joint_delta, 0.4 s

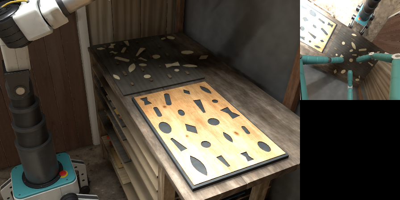R joints 114 16 -70 88 112 -115 -9, 533 14 400, 0 0 -100, 0 100 0, 40, tips 0 -27 168, 23 13 168, -23 13 168. Torso joints 333. Base. Camera 32 -1200 716, 35 75 -56, 91 -42 0

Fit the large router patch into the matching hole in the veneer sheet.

R521486459497517534491504t500498500i502501500m498501500
